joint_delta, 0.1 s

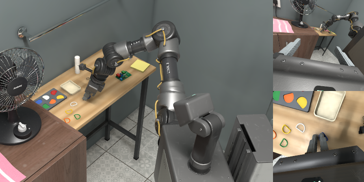R joints 19 115 -44 111 -40 2 -59, 367 -666 15, 39 -12 -91, -29 -96 0, 11. L joints 72 62 -65 144 -18 4 -82, 372 81 202, 11 -99 -10, -99 -12 11, 110. Torso joints 491. Camera 401 718 1252, -14 -74 -65, -99 12 8

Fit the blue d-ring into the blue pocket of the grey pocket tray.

R499498499500500498499489 L501499500500499499501500
